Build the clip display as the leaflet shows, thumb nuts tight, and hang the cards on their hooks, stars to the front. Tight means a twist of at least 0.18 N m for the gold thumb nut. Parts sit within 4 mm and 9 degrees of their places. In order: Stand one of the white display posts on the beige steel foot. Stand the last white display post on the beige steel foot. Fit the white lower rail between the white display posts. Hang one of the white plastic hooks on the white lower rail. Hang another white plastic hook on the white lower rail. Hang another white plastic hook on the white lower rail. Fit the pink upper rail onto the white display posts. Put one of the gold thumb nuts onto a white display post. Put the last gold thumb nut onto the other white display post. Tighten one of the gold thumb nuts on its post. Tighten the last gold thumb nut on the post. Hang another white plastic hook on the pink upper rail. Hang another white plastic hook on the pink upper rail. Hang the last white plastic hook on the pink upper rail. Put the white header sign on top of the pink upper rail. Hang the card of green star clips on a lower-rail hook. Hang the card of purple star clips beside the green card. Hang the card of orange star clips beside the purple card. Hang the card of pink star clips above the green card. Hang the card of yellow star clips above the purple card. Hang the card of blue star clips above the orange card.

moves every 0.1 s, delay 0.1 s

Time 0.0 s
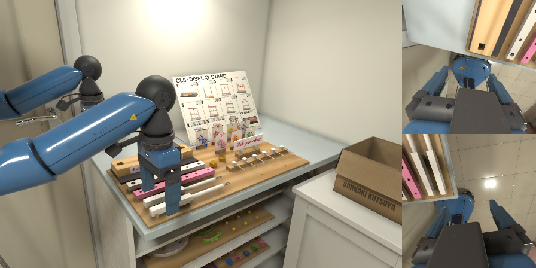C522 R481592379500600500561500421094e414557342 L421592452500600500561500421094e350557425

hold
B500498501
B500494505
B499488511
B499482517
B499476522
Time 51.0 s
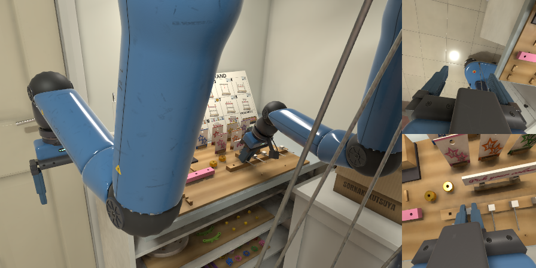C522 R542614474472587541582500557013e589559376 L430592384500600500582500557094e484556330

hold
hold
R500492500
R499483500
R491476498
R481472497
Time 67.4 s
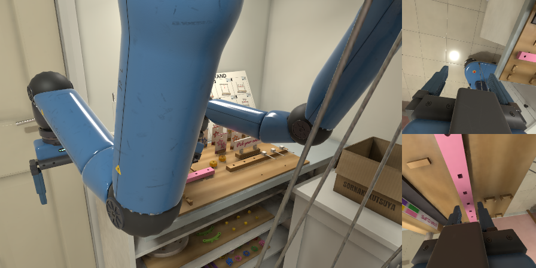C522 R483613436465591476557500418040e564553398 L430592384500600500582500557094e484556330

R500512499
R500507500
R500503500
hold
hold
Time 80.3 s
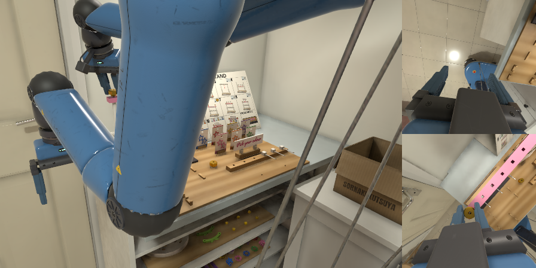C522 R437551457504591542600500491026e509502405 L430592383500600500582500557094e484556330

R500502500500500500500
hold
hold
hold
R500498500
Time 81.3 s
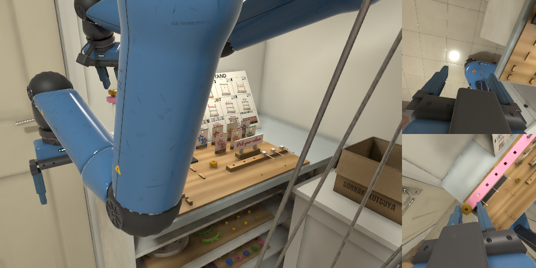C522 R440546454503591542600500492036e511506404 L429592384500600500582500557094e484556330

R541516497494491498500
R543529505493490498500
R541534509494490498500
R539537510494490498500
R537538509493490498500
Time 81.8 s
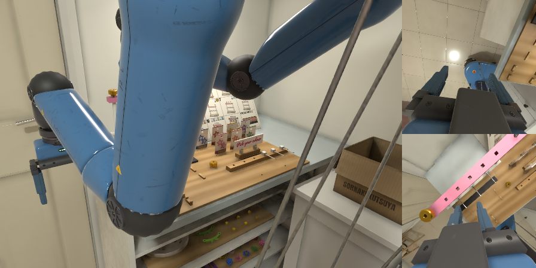C522 R461557456499594533600498508036e527528404 L430592384500600500582500557094e484556330

R537537508493490498500
R537537508494490498500
R538537509494490498500
R538537509493490498500
R537536509493490498500
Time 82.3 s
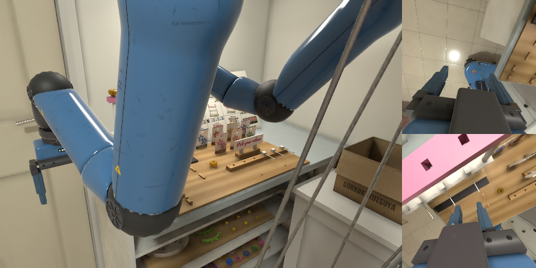C522 R481578461498598521596496528036e544542405 L430592383500600500582500557094e484556330

R537536508494490499500
R537537508494490499500
R537536508494490498500
R536535508494491498500
R535534508494491498500
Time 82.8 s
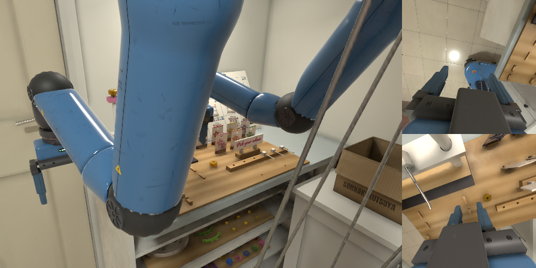C522 R501598466498600508589498546036e558548405 L430592384500600500582500557094e484556330

R530529507495492499500
R524523505496493499500
R517515504497495499500
R510509502
R505504501
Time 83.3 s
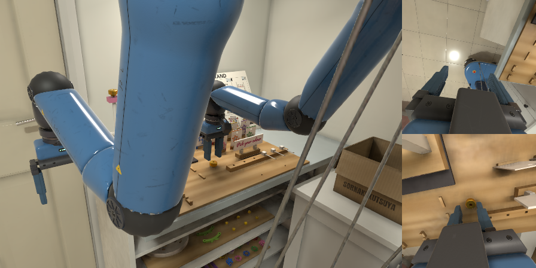C522 R514611470500600500582500557036e564550407 L430592384500600500582500557094e484556330

hold
hold
R500503500
R500508500
R499512500500499500500
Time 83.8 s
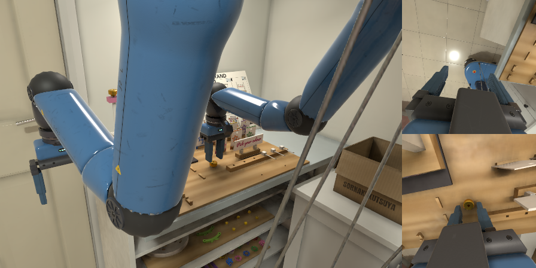C522 R515613470500600500582500557036e564550407 L430592384500600500582500557094e484556330

R499514500500499500464
R499511500500500500500
R500506500
R500503500
hold
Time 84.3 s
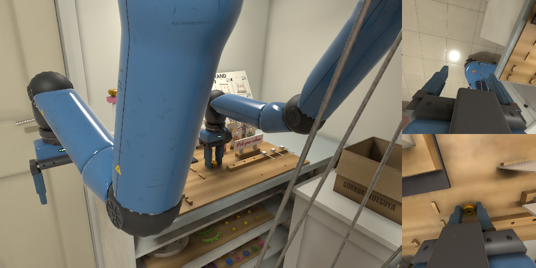C522 R515619470500600500582500557031e564550408 L430592384500600500582500557094e484556330

hold
hold
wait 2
R500492500 L501496505500498500500
R500484500 L501491512501496501460
R498475501500497500500 L502483523504493503460
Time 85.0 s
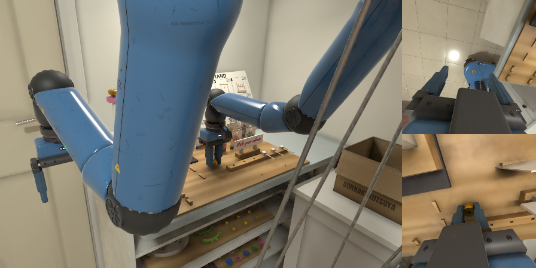C522 R515616470500600500582500557026e564550407 L430591385500600500581500559094e484556330

R496468502500493500500 L503476532506489504460
R492462505500488500500 L503471538507487504500
R488461507501484500500 L503470541507486503463
R487461507501482499500 L503469542508486502500
R487461507501482499500 L504469542508486501500
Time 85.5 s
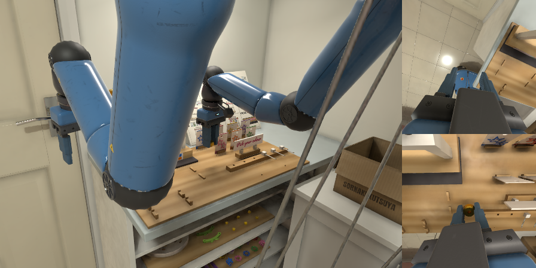C522 R510598472499600502569499573026e562548409 L431577404492599510566498575054e480553339

R487461507501482500500 L504470541507486500500
R487461507501482500500 L504469541507487500500
R488461506501482500500 L505468541507487499500
R488462506501483501500 L505469540506486498500
R488465507504484502500 L505469540505486497500
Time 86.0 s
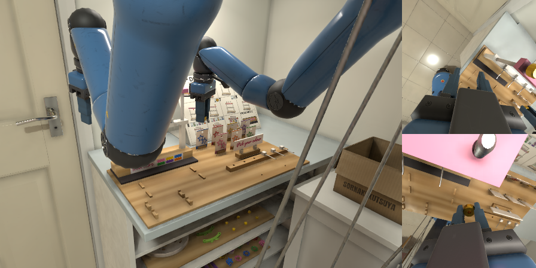C522 R503576476499600504540497592026e555543415 L432560427488597520544487589042e475545355

R488467508507485504500 L504470540504487496500
R488467508508485505500 L505473540502487495500
R488467507509485505500 L506479538498487495500
R488467507509485504500 L507489533494489494500
R487468508508485503500 L507497526491492493500
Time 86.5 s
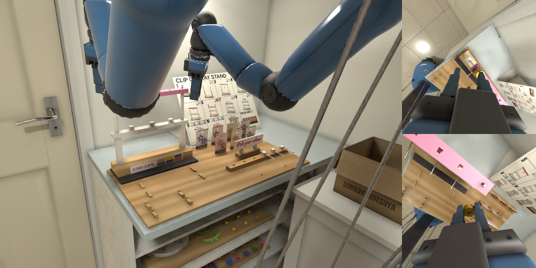C522 R496558480488598515512486598026e551539418 L434546449490598518519484597042e471530374

R485474512505484500500 L505501516491495495500
R483482514501483497500 L503502508493497497500
R484491515497485494500 L501501503497498498500
R486498515494488492500
R490502511493491493500 L500500499
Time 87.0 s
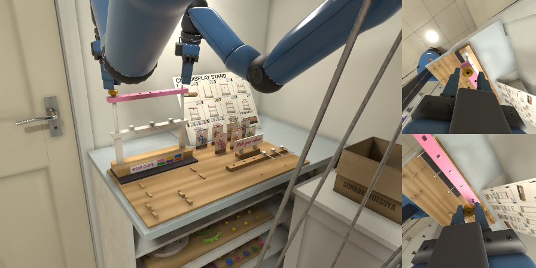C522 R488548487488598514483484597026e544530425 L436547456497600506510494599042e469517384

R495502506494494495500
hold
R500499500 L501499500
hold
hold
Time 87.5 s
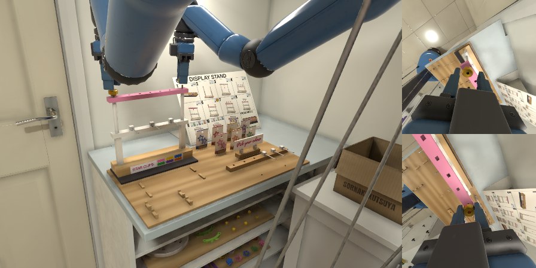C522 R486549489494600506475492596026e539521431 L436547456497600506510494599042e469517384

R500502500498500499500 L500506499498500499500
R501504500496500497500 L501512499496500498500
R501505500496500497500 L501513499496500498500
R500505500497500497500 L501511499497500499500
R500506500498500498500 L501506499498500499500
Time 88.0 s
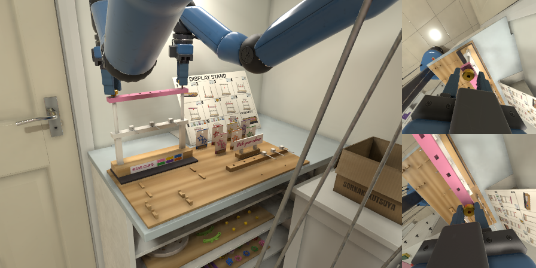C522 R486551489497600501474498597026e538518432 L437552455500600501510499600042e468516385

R500505500499500499500
R501503499
hold
hold
hold
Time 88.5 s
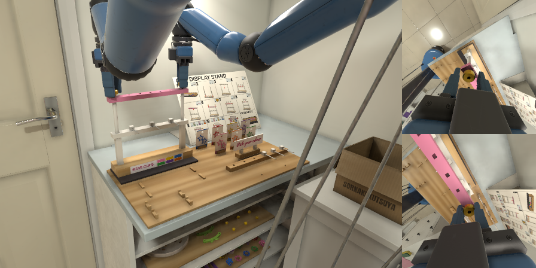C522 R486552489499600500474499597026e538517432 L437552455500600500510500600042e468516385

hold
hold
L500500500500500500491
hold
hold
hold
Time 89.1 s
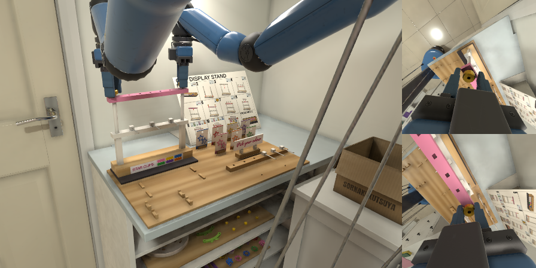C522 R486552489499600500474500597026e538517432 L437553455500600500510500600034e468516385

L500499500500500500491
hold
L500499500500500500491
hold
R500501500500512500500 L500499500500512500500
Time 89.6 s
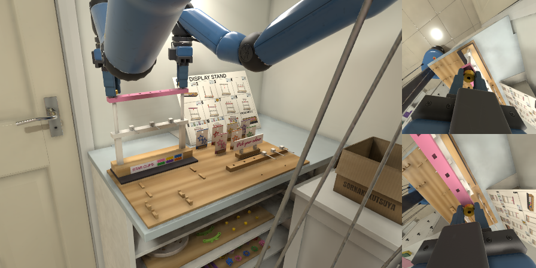C522 R486552489499600500474500597026e538517432 L437553455500600500510500600026e468516385

R500501500499533500500 L500500500500533500500
R500501500499548500500 L500500500500547500500
R500502500499553500500 L500500500500552500500
R500502500499553500500 L500500500500553500500
R500502500499553500500 L501500500500552500500
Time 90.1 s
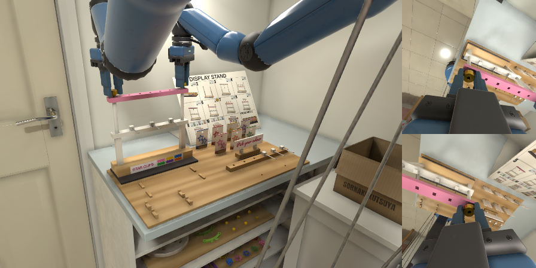C522 R486552489499600500545500589026e538517433 L437553455500600500573500568026e468515385

R500502500499553500500 L501500501501552500500
R500502499500553500500 L500500501501552500500
R500502499500553500500 L500500500500553500500
R500502500499553500500 L500500500500553500500
R500502500499553501500 L500500500500552500500
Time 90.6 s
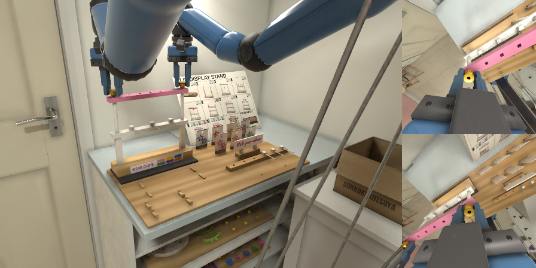C522 R486552489499600500599501510026e537517432 L437553455500600500597500476026e468516385

R501502500499554501500 L500500500500552500500
R501502500499553500500 L500500500500552500500
R500502500500553500500 L500500500500552500500
R500502500500553500500 L500500500500553500500
R500502500499553500500 L500500500500553500500
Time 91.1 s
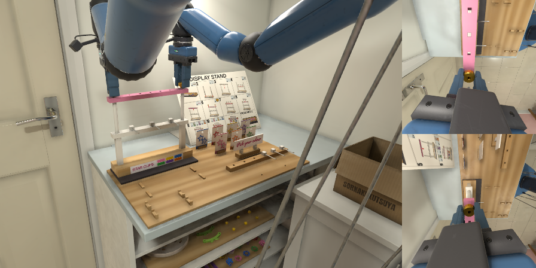C522 R486552489499600500561501421026e538517432 L437553455500600500533500406026e468516385

R500502500499553500500 L500500501500552500500
R500502500499553500500 L500500501500552500500
R500502500499553500500 L501500500500552500500
R501502500499553500500 L501500500501552500500
R501502499499541500510 L500500500501541500510
